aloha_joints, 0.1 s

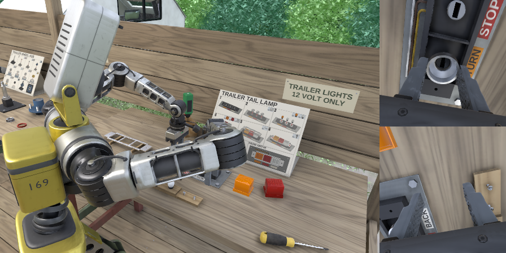R joints 106 28 -115 92 -76 72 -56, 473 -117 894, 0 0 -100, -91 -42 -1, 54. L joints 108 27 -123 92 -73 66 -9, 475 130 873, 0 0 -100, -91 -42 0, 40. Torso joints 367. Base. Camera -74 -745 1514, 51 73 -44, 83 -56 3
[1.879, 0.471, -2.140, 1.599, -1.282, 1.152, -0.153, 0.37, 1.843, 0.483, -2.009, 1.606, -1.332, 1.256, -0.973, 0.49, 0.367, 0.000, 0.000, 0.000]

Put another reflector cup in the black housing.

[1.867, 0.468, -2.145, 1.597, -1.291, 1.140, -0.150, 0.28, 1.843, 0.482, -2.009, 1.606, -1.332, 1.256, -0.973, 0.49, 0.367, 0.000, 0.000, 0.000]
